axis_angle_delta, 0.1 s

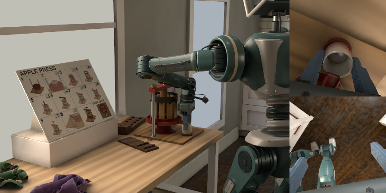R 370 -295 275, 1 1 -100, 0 -100 -1, 110. L 376 212 53, -1 0 -100, -77 64 1, 46. Base. Camera -1296 1006 601, 92 -32 -21, -33 -94 0

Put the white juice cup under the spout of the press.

right position: 0.0 0.0 0.0
left position: 0.0 0.0 -0.3; gripper: 4.4
base: 0.0 0.0 0.0
